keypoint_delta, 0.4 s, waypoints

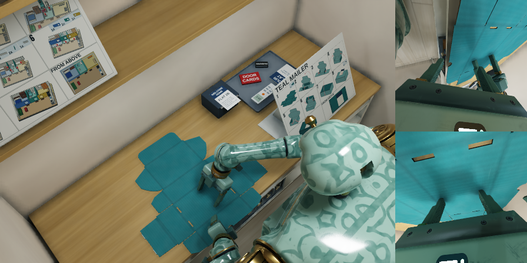R -23 1347 629, -34 89 -30, 66 0 -75, 80. L 22 1318 491, -2 75 66, -54 -56 62, 80. Base. Camera 1365, -4 83 56, 100 5 0

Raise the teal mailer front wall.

R501508500499499499499499499 L494508508493489514512512487 B500500500
